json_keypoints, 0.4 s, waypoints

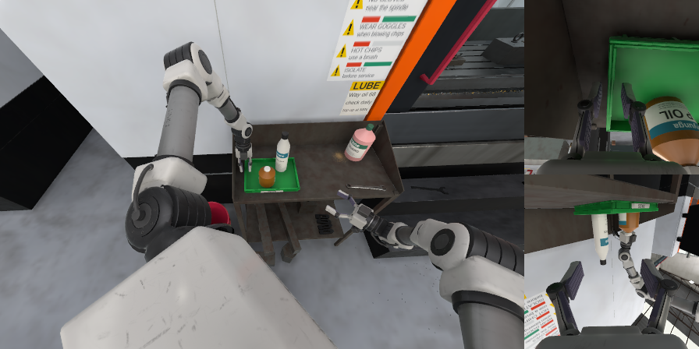R 551 121 95, -9 99 -11, -100 -9 0, 80. L 420 523 36, -11 -13 -99, 77 -64 -1, 28. Camera 107 58 747, 40 43 -81, 74 -67 0
{"right": {"points": [561.8, 2.0, 107.7, 600.2, 125.5, 94.6, 500.9, 116.1, 94.9]}, "left": {"points": [433.8, 538.5, 154.2, 438.9, 507.9, 35.9, 401.9, 538.4, 36.1]}}

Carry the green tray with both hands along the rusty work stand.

{"right": {"points": [561.2, 2.0, 108.0, 599.6, 125.5, 94.9, 500.3, 116.1, 95.1]}, "left": {"points": [437.5, 543.3, 226.0, 446.2, 509.6, 107.6, 401.7, 546.1, 107.9]}}
